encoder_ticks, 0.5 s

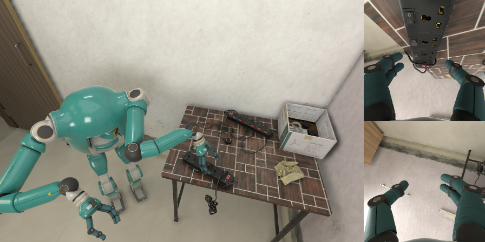R joints 67 62 -39 129 28 -64 -62, 578 -113 106, 77 36 -53, -59 72 -38, 66, tips 0 -42 146, 12 41 147, -12 41 147. L joints 116 -7 103 123 132 81 20, 532 443 77, 54 22 -81, -38 93 0, 87, tips 0 52 146, 12 -52 147, -12 -51 146. Torso joints 354. Camera 977 -9 972, -63 37 -68, 51 86 0
2807,2757,1607,3521,2365,1317,1339,66,0,-42,146,12,41,147,-12,41,147,3366,1963,3217,3443,3554,2975,2279,87,0,52,146,12,-52,147,-12,-51,146,354

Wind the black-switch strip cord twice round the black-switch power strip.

2805,2755,1605,3519,2363,1318,1338,66,0,-42,146,12,41,147,-12,41,147,3358,1964,3209,3381,3408,2882,2283,87,0,52,146,12,-52,147,-12,-52,146,355
